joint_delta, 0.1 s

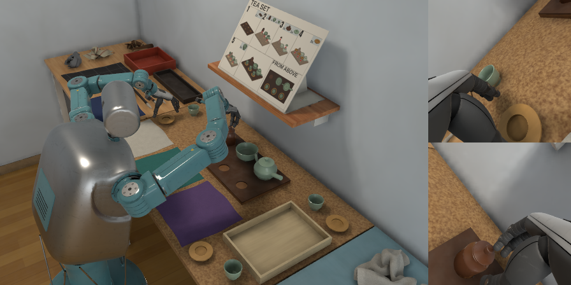R joints 133 5 -95 67 79 -70 53, 707 28 120, 1 0 -100, 98 21 1, 41, tips 15 19 124, 21 75 125, 4 75 125. L joints 124 80 -89 117 76 -68 35, 581 365 55, 0 0 -100, -100 9 0, 96, tips 15 13 123, 21 -103 125, 4 -108 124. Torso joints 56. Base. Camera -155 -1162 1098, 45 67 -59, 84 -55 1

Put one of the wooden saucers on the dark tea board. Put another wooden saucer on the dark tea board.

R511592508647496489530507t501496500i500503500m500503500 L500500500500500500500499t500500500i500496498m500500500 B500500500
